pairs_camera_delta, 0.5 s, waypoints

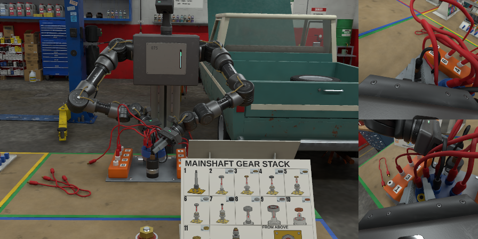R -88 94 1796, 61 65 -44, -69 18 -70, 23. L -111 134 1645, -74 60 -30, -53 -24 81, 15. Base. Camera 697, 2 -96 -26

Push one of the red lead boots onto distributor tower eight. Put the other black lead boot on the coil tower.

R: position x=-3 y=-4 z=+2 rotation rx=+0.5 ry=-0.5 rz=+0.4 grip=-1 | L: position x=+2 y=-3 z=+1 rotation rx=-0.5 ry=-0.1 rz=+0.0 grip=+15 | base forward=+0 left=+0 turn_left=+0.0
